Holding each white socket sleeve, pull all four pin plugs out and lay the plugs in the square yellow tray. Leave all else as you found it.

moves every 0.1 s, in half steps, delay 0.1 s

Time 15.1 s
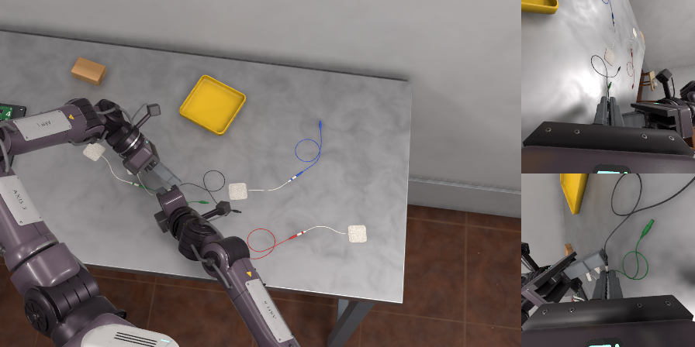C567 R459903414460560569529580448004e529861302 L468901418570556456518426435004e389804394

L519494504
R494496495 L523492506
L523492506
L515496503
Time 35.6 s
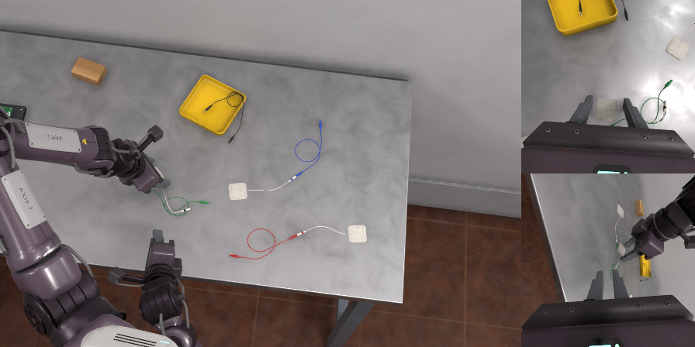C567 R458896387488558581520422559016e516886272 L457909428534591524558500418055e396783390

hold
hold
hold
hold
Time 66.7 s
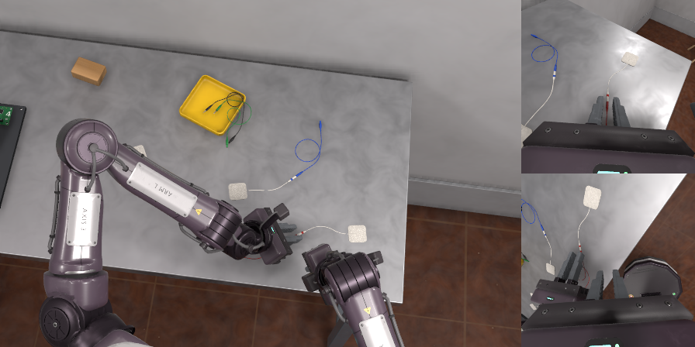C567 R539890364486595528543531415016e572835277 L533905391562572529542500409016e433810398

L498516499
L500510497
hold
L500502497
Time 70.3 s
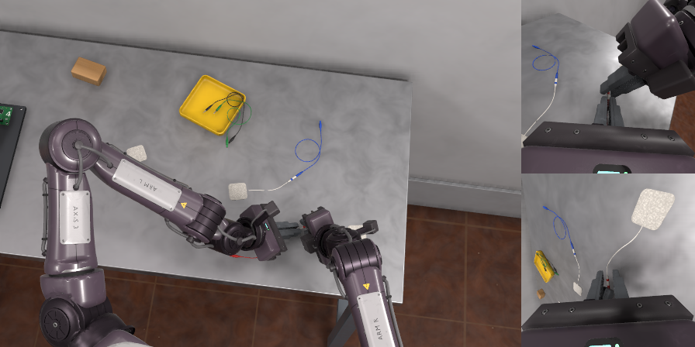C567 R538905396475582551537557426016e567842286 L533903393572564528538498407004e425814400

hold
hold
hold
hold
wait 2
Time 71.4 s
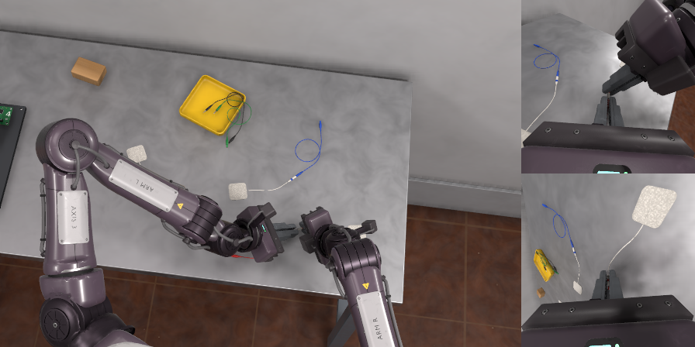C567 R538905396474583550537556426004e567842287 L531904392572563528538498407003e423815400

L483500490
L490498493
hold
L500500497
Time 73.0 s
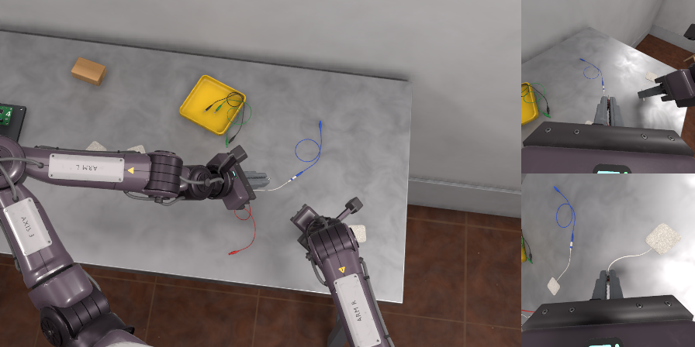C567 R540905397495589545575532443004e560832294 L514882417568567531543499410003e393822393

R503508500499486482500 L458452585500494503500
R501514498500494490510 L458456588499494504500
R500510497502498497509 L458460588499494504500e500498500
R501504496500500500500 L458464588500494503500
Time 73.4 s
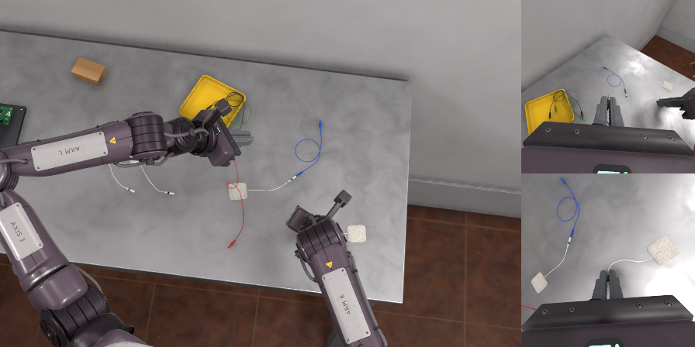C567 R541907398503590543585520451004e558830296 L505872436565568533546498411003e388825392

L455470589500494503500
L454474590500494503500
L453484592499494504500
L454498590499494504500
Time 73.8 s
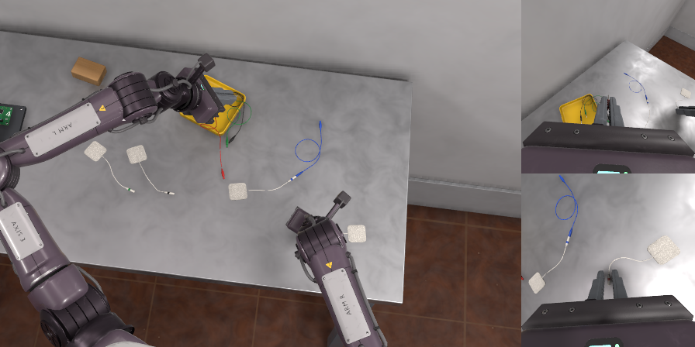C567 R541908397503590543585520451013e558830296 L497866454563570535549499413003e389824392

L460528579500492503500
R500496497 L467560563500492503500
R497482498502502501503 L477584538499492504500
R495466496503504502500 L487596515499494504500
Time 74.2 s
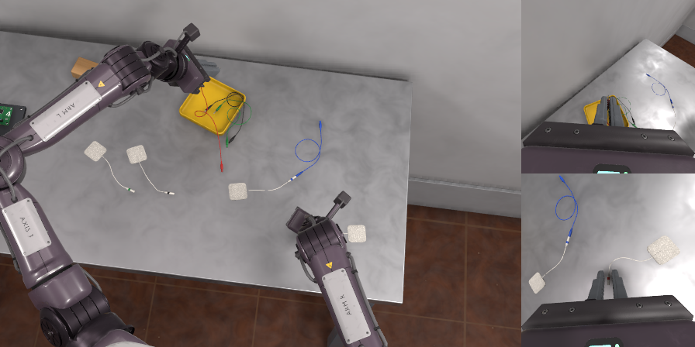C567 R541908397503590543585520451013e558830296 L488872475559572537554499416003e394821393

R491458491507512510500 L494598501500494503500
R485460489511522518500 L498590496e509530514
R485468487513526519500 L499570494500498500500
R482476487513526519500 L498546496
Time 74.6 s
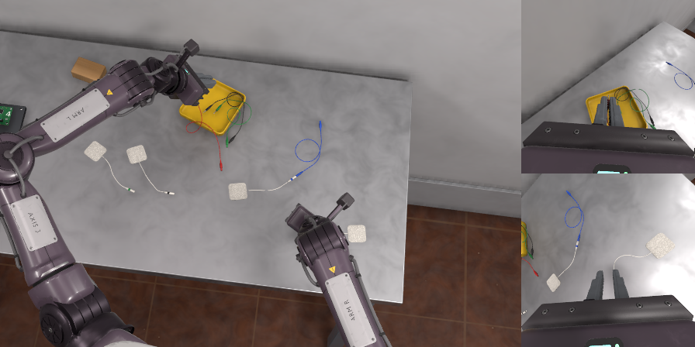C567 R539900396501588548578529445016e561828292 L486894477555574539557500418003e396826396

R481480489513526519500 L498520496
R481480489512526521500
R482478487512526521500e515508479
R484480488513526519500
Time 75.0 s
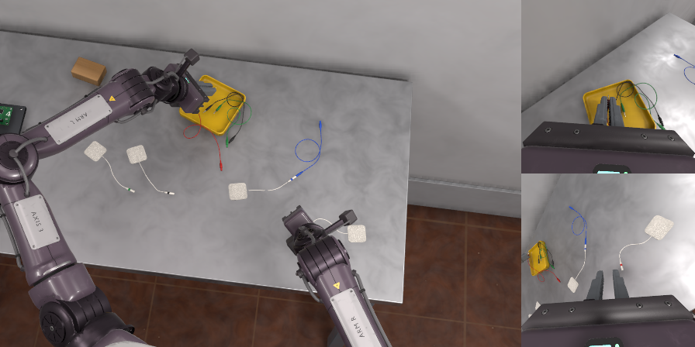C567 R535895394499583556560546434016e565831287 L486900477555574539558500418003e396828397

R487482491513524517500
R489486492509518514500
R495490494504510508500
hold
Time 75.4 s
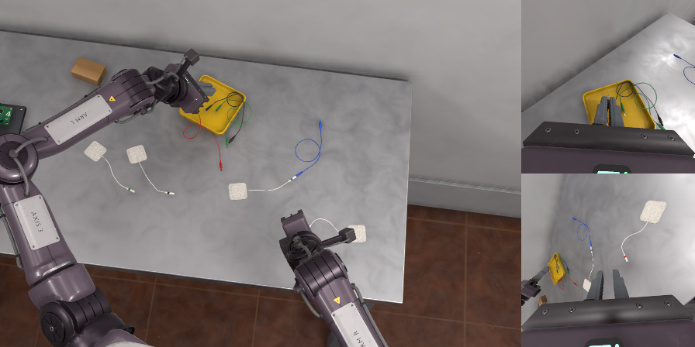C567 R532891393499577564541558430016e568833283 L486900477555574539558500418003e396828397

L500498497
hold
L500498497
L498512496500498500500
L498524496
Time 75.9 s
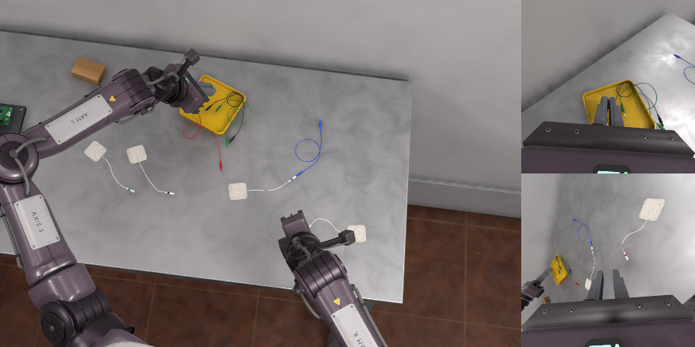C567 R532891392499577564540559429016e568833283 L486900477555574539558500418003e396828397

L498528496501498498500
L500520497501498498513
L498510496
hold
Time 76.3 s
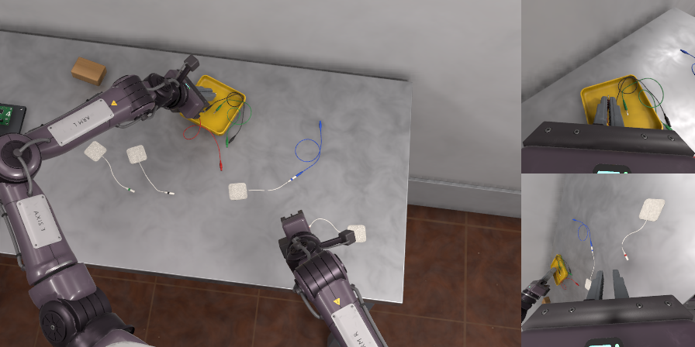C567 R532891393499577564540559429016e568833283 L486906477555574540559500419003e397829398

hold
hold
hold
hold
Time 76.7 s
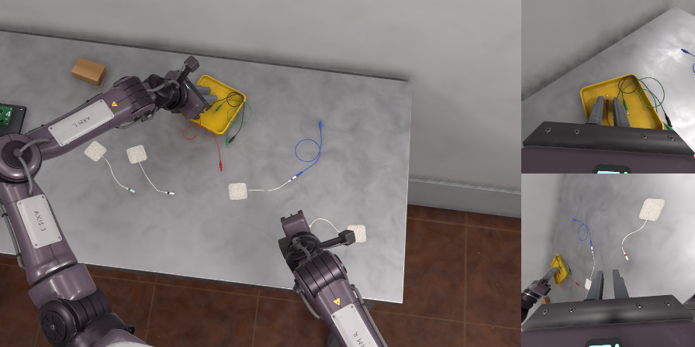C567 R532891392499577564540559429016e568833283 L486906477555573540559500419016e397829398

hold
hold
hold
hold
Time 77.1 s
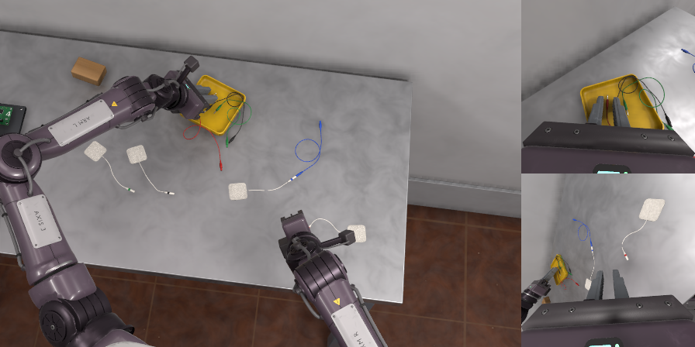C567 R532891392499577564540559429016e568833283 L486906477555573540559500419016e397829398

hold
hold
hold
hold
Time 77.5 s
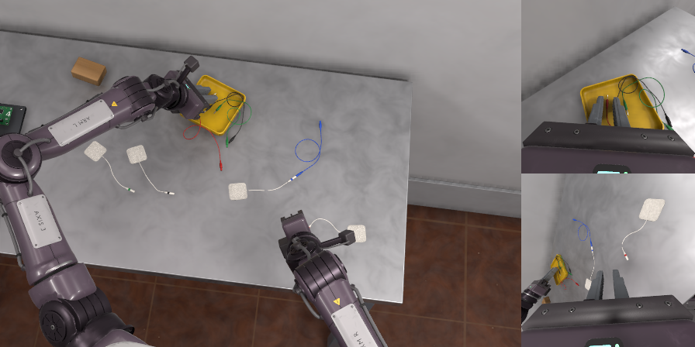C567 R532891392499577564540559429016e568833283 L486906477555573540559500419016e397829398

hold
hold
hold
hold
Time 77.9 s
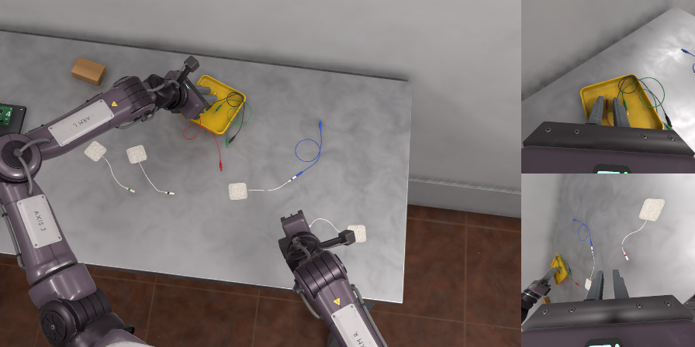C567 R532891392499577564540559429016e568833283 L486906477555573540559500419016e397829398

hold
hold
hold
hold
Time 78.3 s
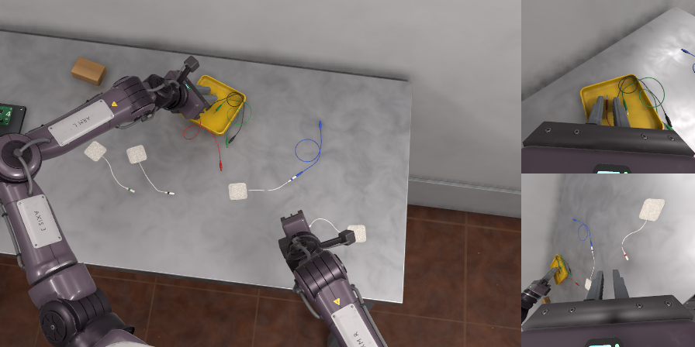C567 R532891392499577564540559429016e568833283 L486906477555573540559500419016e397829398

hold
hold
hold
hold
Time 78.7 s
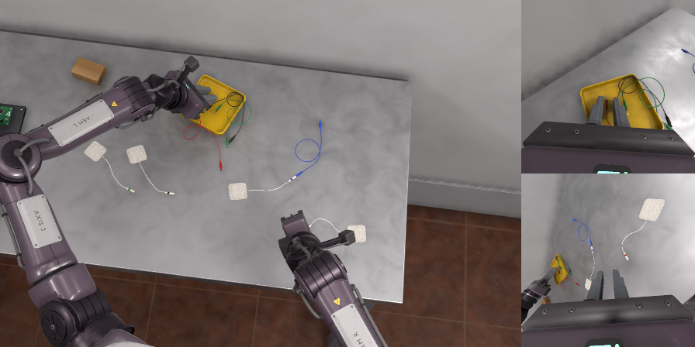C567 R532891392499577564540559429016e568833283 L486906477555573540559500419016e397829398

hold
hold
hold
hold
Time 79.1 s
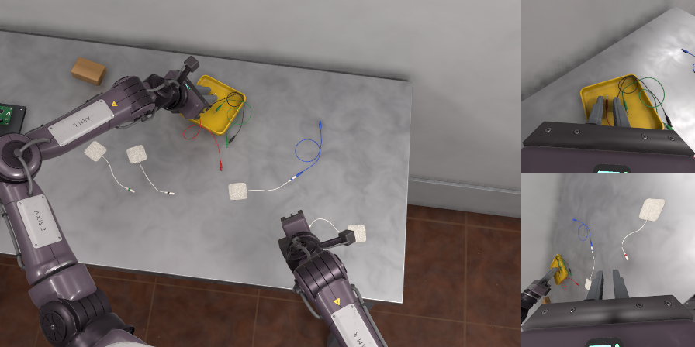C567 R532891392499577564540559429016e568833283 L486906477555573540559500419016e397829398

hold
hold
R500496497505508506500 L500480497
R502494497509516511500 L501458496
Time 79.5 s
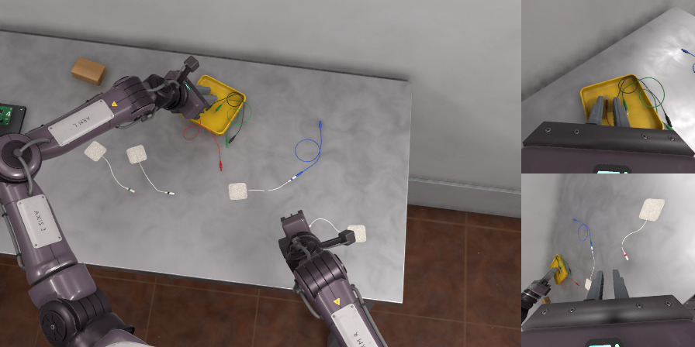C567 R532891392499577564540559429016e568833283 L486906477555573540559500419016e397829398

R505494496511520513500 L506434492
R505492496512522514500 L513422482
R507494497514524515500 L537436463500500503500
R507494497514524518500 L561462443
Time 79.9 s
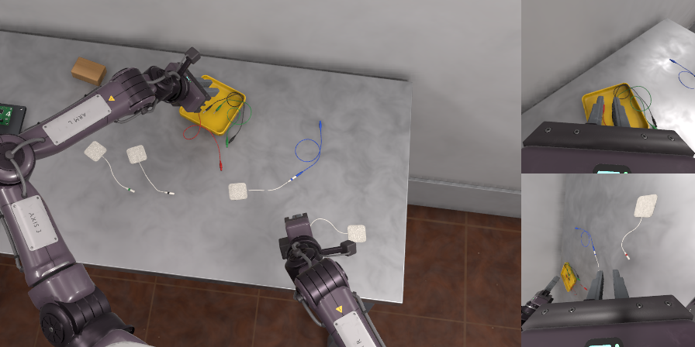C567 R533890392502572569524567430016e570837280 L487894476555573540559500419016e395826396

R507494497514524518500 L574480432498502503500e536474509
R508492496513524517500 L576490429
R504492498511520513500 L576500426499500502500
R504494498509516509500 L576506426499500502500
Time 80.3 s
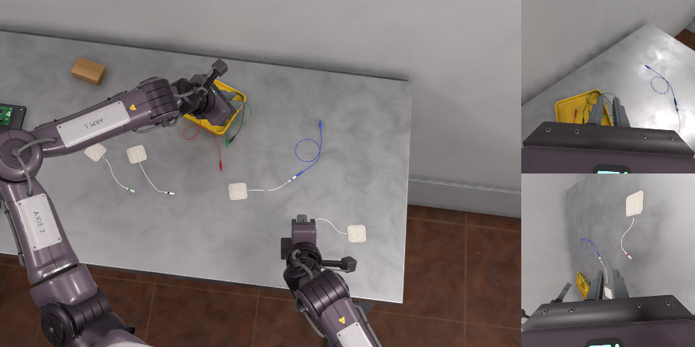C567 R535889392506565576502576435016e572841277 L502889462554575539559500419016e401820397

R502498497505510506500 L576512429499502502500
L576514429499502502500
R500498497 L574520428499502502500
L572524431499502502500e579492508
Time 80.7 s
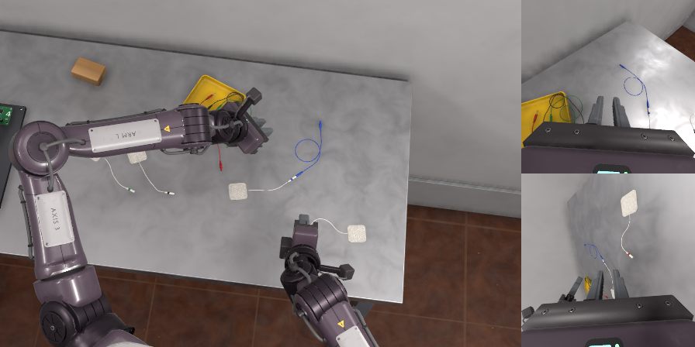C567 R535889392509562578493578438016e572843276 L519892447553576538558500419016e414814398

L569530436e577498506
L561532443499500502500e576502504
L547524455
L530514470
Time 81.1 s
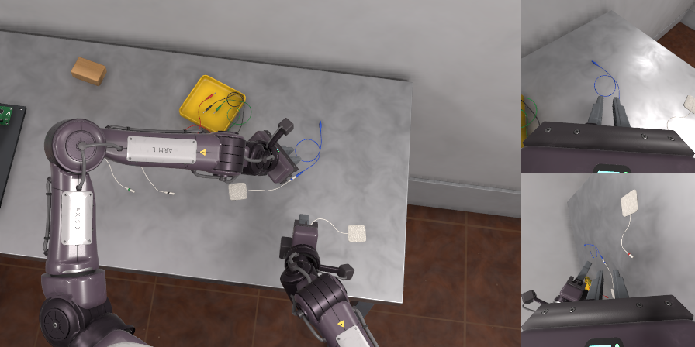C567 R535889392509562578493578438016e572843276 L534899433552577537558500418016e430813399

L512506484500502500500
L502500494
R500498497
hold
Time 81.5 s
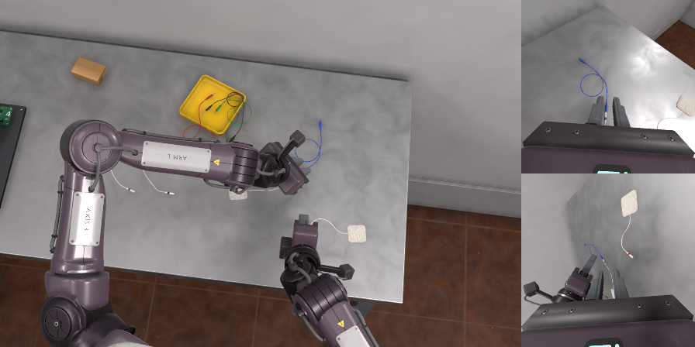C567 R535889392509562578493578438016e572843276 L538901429552578536557500418016e434813399

L501500498
L500510500500496500500
L499520502499492502500
L499522502
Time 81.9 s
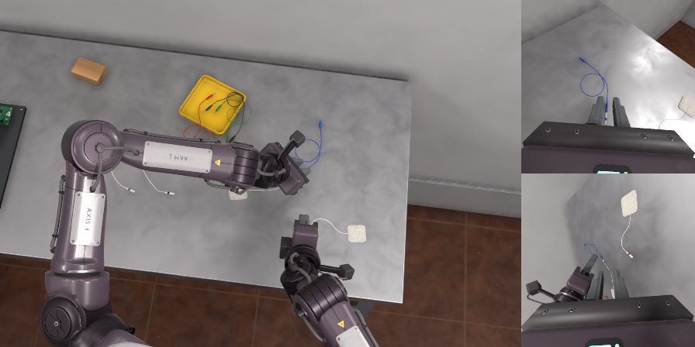C567 R535888392509562578493578438016e572843276 L538903429551578537559500419016e435813399

L500520500500498500500
L498520499
L498516499
L500508497
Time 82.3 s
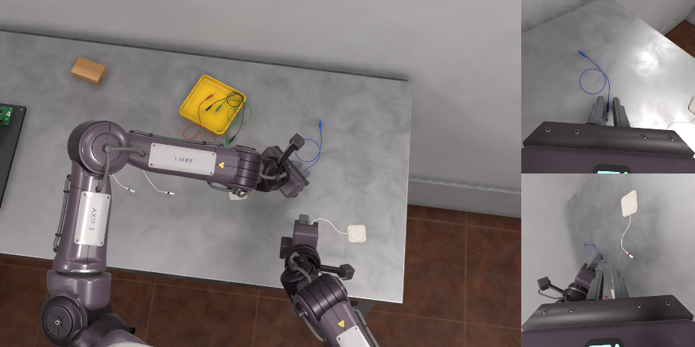C567 R535889392509562578493578438016e572843276 L538908430550578538560500420016e438815399

L500502497
hold
L500500497500500500484
hold
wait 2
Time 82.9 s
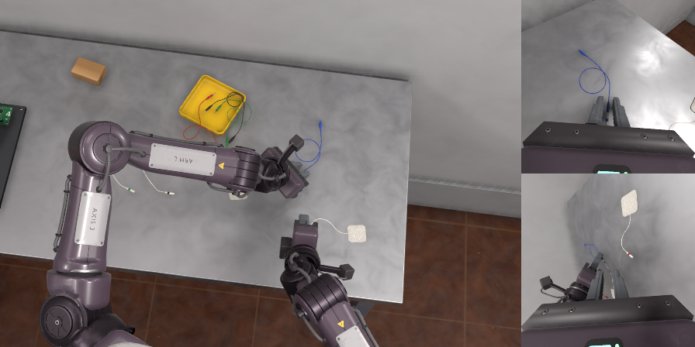C567 R535889392509562578493578438016e572843276 L538908430550578538560500420016e438816400

hold
hold
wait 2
L493488500498498499500
L484476501494496498500
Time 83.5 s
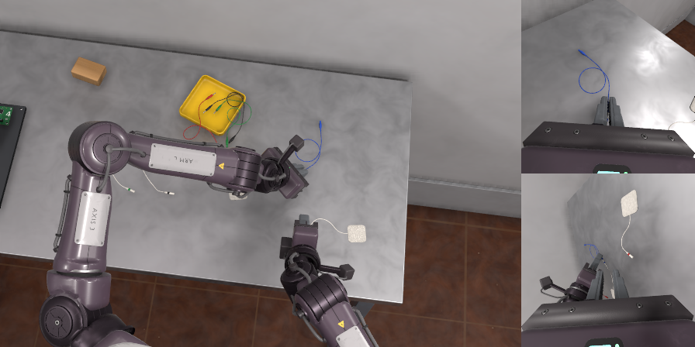C567 R535889392509562578493578438016e572843276 L538908430550578538560500420003e438816400

L484478498482490497500
L486488495472486494500
L488496496467484494500
L491496496467482494500
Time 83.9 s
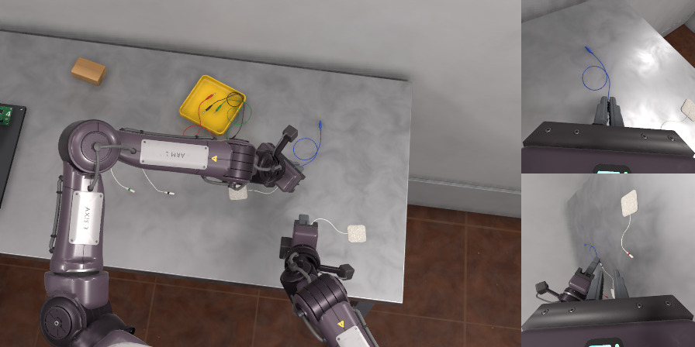C567 R535888392509562578493578438016e572843276 L535905430550581531565489425003e433815400

L489496495467482494500
R498496499 L489496495467484494500
R495486506 L489494495467484494500
R490476517 L488494496469482495500
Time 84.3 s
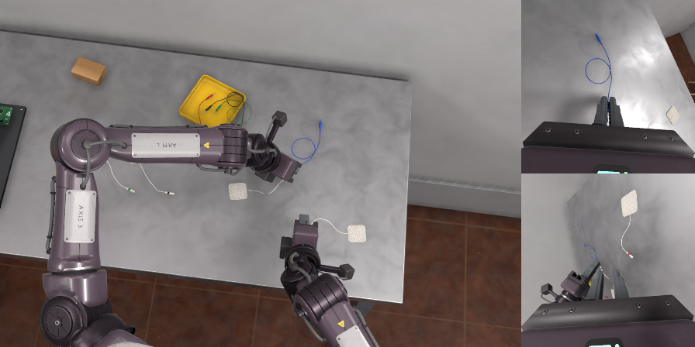C567 R535889392509562578493578438016e572843276 L533905430550584519573470438003e429818401

R481468536 L488494496469482495500e493506503
R475468551 L489496495467484494500e496500499
R469488564e461488563 L491494496467484494500e496500499
R465516569e456502564 L491494496467482494500e493508503
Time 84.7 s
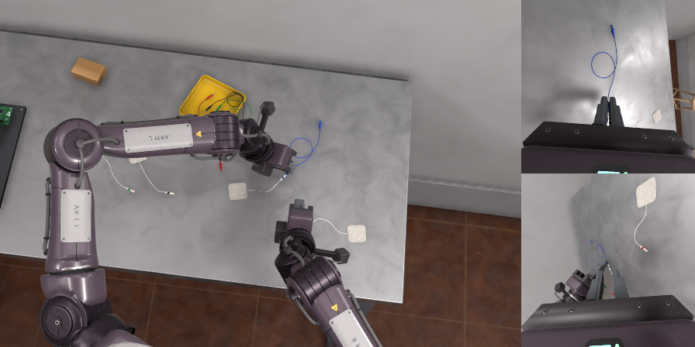C567 R532883400509562578493578438016e568840284 L530904429553585502578452460003e425819402

R469538559 L491492496467482494500e493506503
R477550545 L489494495469484495500e493508503
R486544529 L492492494475486494500e494506501
R491530516 L494494495479488495500e497504500
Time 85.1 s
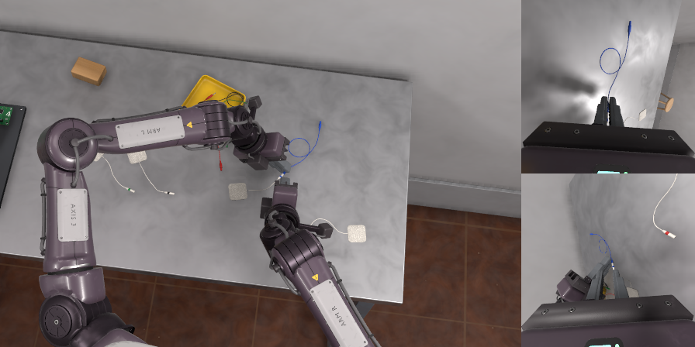C567 R525890414509563577493578438016e560842296 L528903429557581489580442484003e423820402

R496516505 L495496496487494498500e502502501
L498498496496498499500
hold
R501498496 L500498497
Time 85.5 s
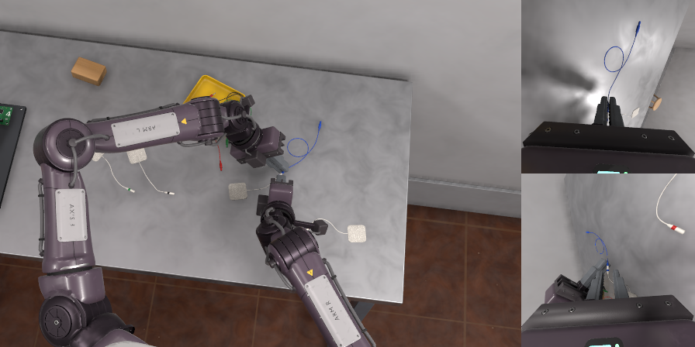C567 R524894417509562578493578438016e558844298 L527902428559579484579439495003e421821402

R500498497
R501504506
R501512513
R499514514
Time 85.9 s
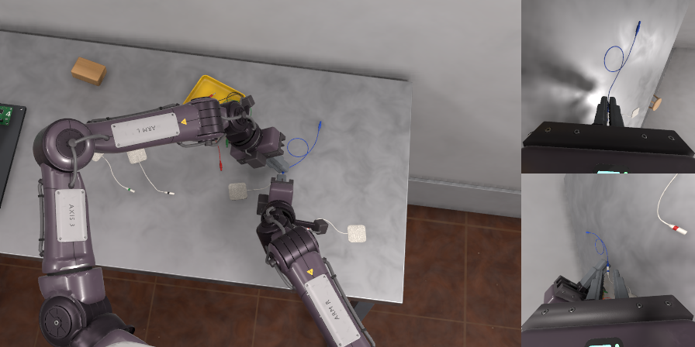C567 R525895418509562578493578438016e558844299 L527902428559579484579439495003e421821402

R501512513
R502510511
R501506508
R499502504500498500500
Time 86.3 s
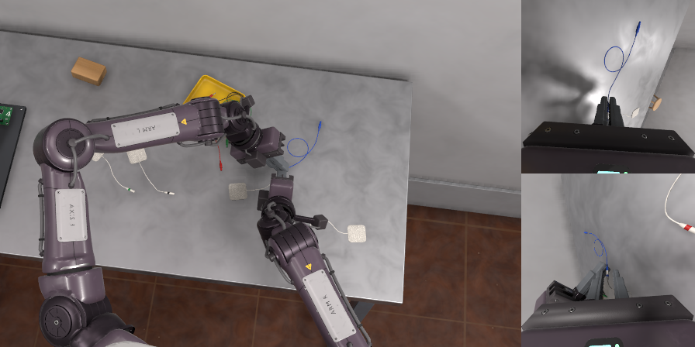C567 R525898421509562578493578438016e556846301 L527902428559579484579439495003e421821402

hold
hold
R501498496501500498484
hold
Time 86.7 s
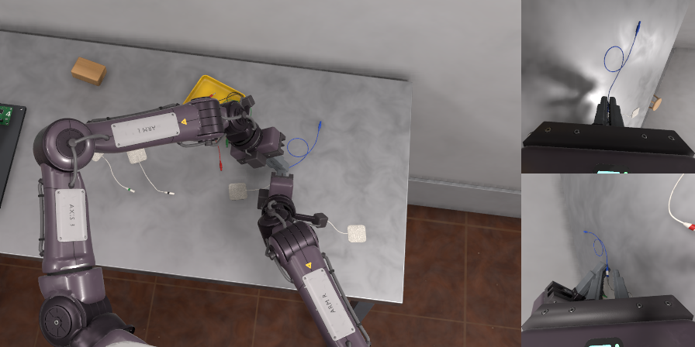C567 R525898422509563578493578438016e555846301 L527902428559579484579439495003e421821402

R500498497
hold
hold
hold
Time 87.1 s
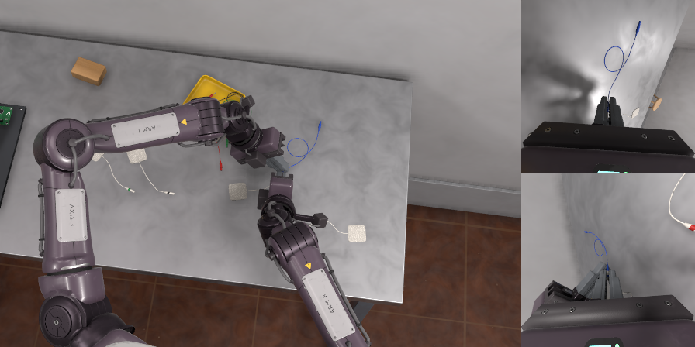C567 R525898422509562578494578438004e555846301 L527902428559579484579439495003e421821402

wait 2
L503502502
L509506509
L509510514
L510512517
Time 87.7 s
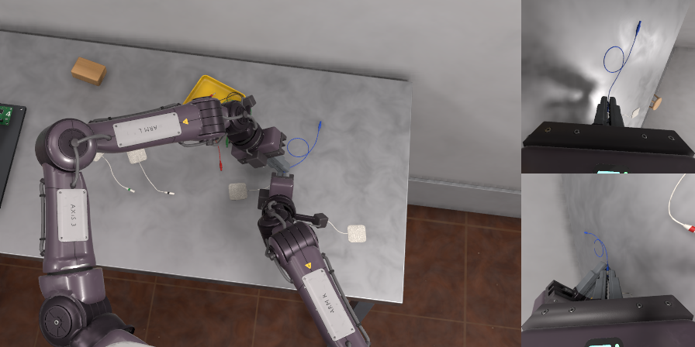C567 R525899422510562578494578438003e555846301 L528903428559579483579439495003e423821402

L511510513
L509508509
hold
hold
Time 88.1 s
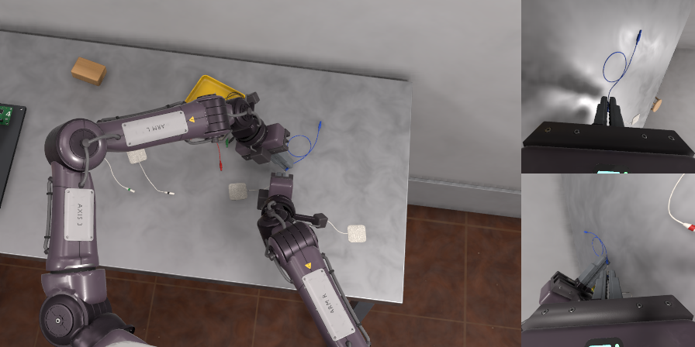C567 R525899422509562578494578438003e555846301 L530906432559579484579439495003e427823403

hold
hold
L498482506504502501500
R501500498497500500500 L493468517509506501500
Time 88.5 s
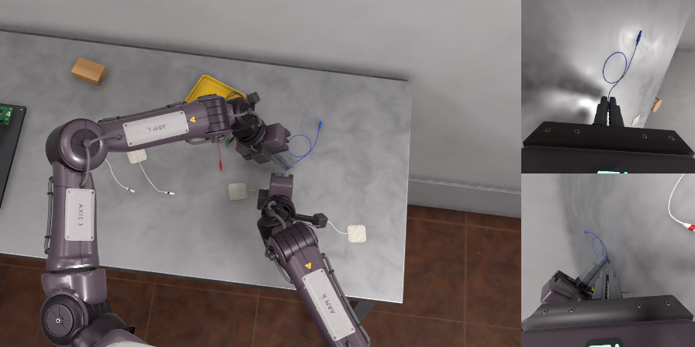C567 R525898422509562578494578438003e555846301 L530906433559579484579439494003e427823403

R508508499487500498500 L474462528519510504500
R516516499477500494500 L456462540528514506500
R520522500471500492500 L447462546530516507500
R521524498469502492500 L445464549530518507500
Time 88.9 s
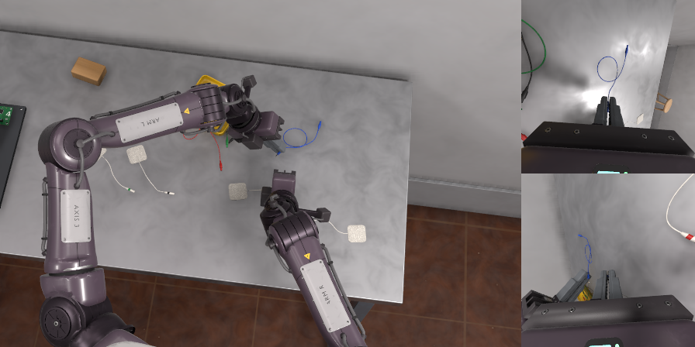C567 R527901422511571570496570429003e552845304 L524898441556582492580444478003e425817401

R515524496476502495500 L448466548531518505500
R508520496490500497510 L446468547531516505500
R504512495 L446470547530516507500
L446472550531518508500
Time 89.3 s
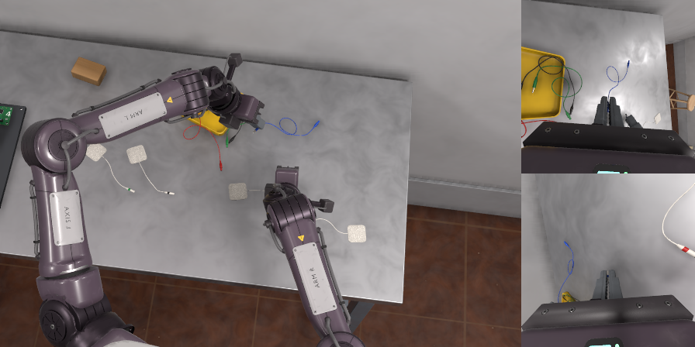C567 R530907422514580559498560420003e544844310 L512891452553585504577454456003e419811397

L445476552533518506500
L445480552531516505500
L445484552530516507500
L449490550530516507500
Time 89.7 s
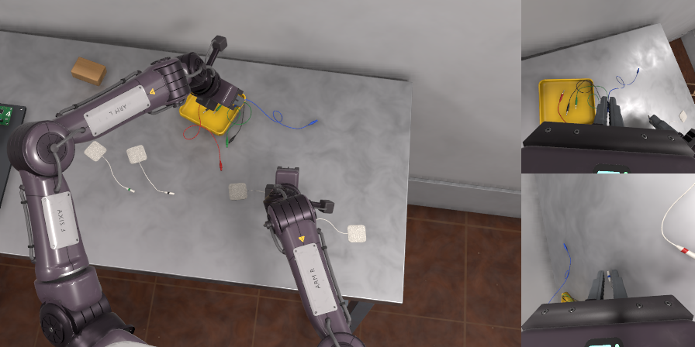C567 R530907422514579559498560420013e544844310 L500887464550585517572471437003e415807395

L458504541531516505500
R499496494 L467520533531516505500
R498486486 L480542520529516504500
R496474475500500500540 L491556509526514504500
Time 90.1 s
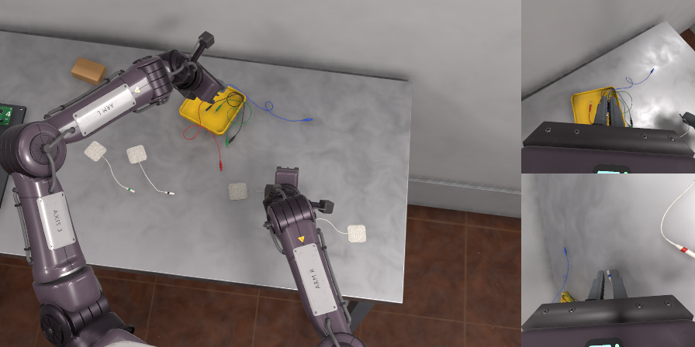C567 R530906422514579559498560420013e544844310 L492889473550581530563490423003e411807394

R496458458500500500540 L496552502518510503500
R498446442500500500540 L498536499509506501500
R498438432500500500540 L498518496504502501500
R497436429500500500540e536466464
